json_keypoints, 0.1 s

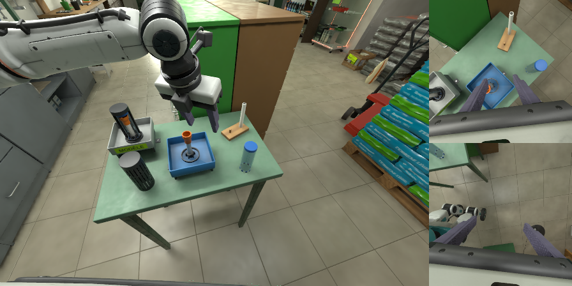R 251 -435 1111, 0 0 -100, 0 -100 0, 128. L 489 50 1049, 32 -12 -94, -34 -94 0, 68. Base. Camera 149 3 1345, 67 3 -74, 4 -100 0
{"right": {"points": [250.7, -435.3, 1230.9, 250.7, -361.4, 1110.9, 250.7, -509.4, 1111.0]}, "left": {"points": [450.5, 65.0, 1162.0, 474.5, 9.2, 1049.5, 504.2, 91.8, 1049.2]}, "base": [0.0, 0.0, 0.000]}

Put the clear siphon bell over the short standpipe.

{"right": {"points": [250.8, -435.4, 1230.8, 250.8, -361.4, 1110.8, 250.8, -509.4, 1110.8]}, "left": {"points": [448.0, 18.2, 1160.0, 464.5, -40.3, 1047.5, 504.8, 37.8, 1047.2]}}
